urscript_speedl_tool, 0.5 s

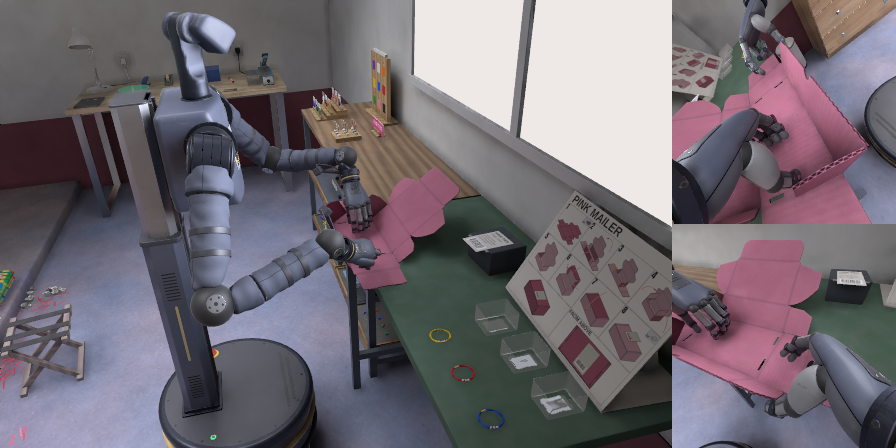R 10 783 1243, -18 79 59, 95 0 30, 70, tips 15 4 125, 24 89 126, 6 89 125, -10 40 66, -21 39 60. L 10 804 1481, 0 100 0, -25 0 97, 50, tips 16 -13 124, 21 -78 125, 4 -80 125, -12 -80 122, -28 -82 109. Base. Camera 1601, -3 47 88, 100 6 0

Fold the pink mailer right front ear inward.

speedl(in_tool([0.056, 0.100, 0.005, 0.07, 0.01, 0.01]), a=5) # right
rq_move(67) # right
set_thumb([0.000, 0.002, 0.000]) # right
set_index([0.000, 0.000, 0.000]) # right
set_middle([0.000, 0.000, 0.000]) # right
set_ring([0.000, 0.000, 0.000]) # right
set_little([0.000, 0.000, 0.000]) # right
speedl(in_tool([-0.002, 0.000, 0.001, 0.00, -0.01, 0.00]), a=5) # left
rq_move(124) # left
set_thumb([0.000, -0.002, 0.001]) # left
set_index([0.000, -0.002, 0.000]) # left
set_middle([0.000, 0.001, 0.002]) # left
set_ring([0.000, 0.000, 0.000]) # left
set_little([0.000, 0.000, 0.000]) # left
set_base([0.000, 0.000, 0.000])
